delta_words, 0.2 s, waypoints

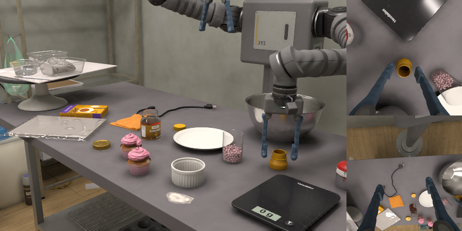R 173 121 1550, 0 100 0, 77 0 -64, 124. L 297 417 977, 0 100 0, -97 0 24, 64. Camera 463, 0 30 95, 100 0 0

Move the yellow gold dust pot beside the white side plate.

L right 0 close 36
